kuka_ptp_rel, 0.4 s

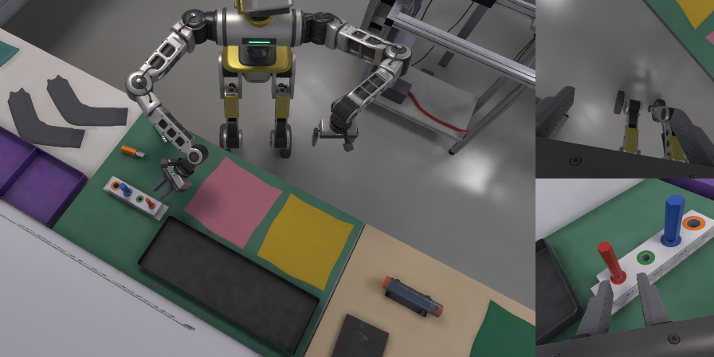R joints 89 39 -108 86 -143 91 114, 589 -353 73, 45 -70 -56, -84 -54 -1, 29. L joints 111 50 -97 97 -75 97 -133, 453 244 195, 0 0 -100, 0 -100 0, 110. Torso joints 385. Base. Camera 1050 -33 1382, -37 4 -93, 2 100 4

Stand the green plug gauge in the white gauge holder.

R: PTP_REL {A1 0.43, A2 3.93, A3 6.37, A4 3.56, A5 11.80, A6 7.31, A7 3.08}
R: GRIP(30.5)
L: PTP_REL {A1 0.02, A2 0.05, A3 0.01, A4 0.06, A5 0.00, A6 0.01, A7 0.02}
